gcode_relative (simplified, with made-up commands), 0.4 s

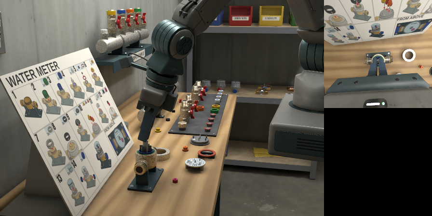R 414 452 106, 29 4 -96, 16 -99 0, 5. Camera 54 1193 401, 38 -89 -27, -92 -39 -1

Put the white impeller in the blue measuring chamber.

G91 G1 X0.4 Y0.5 Z-8.6 A0.0 B0.0 C0.0 S6.7
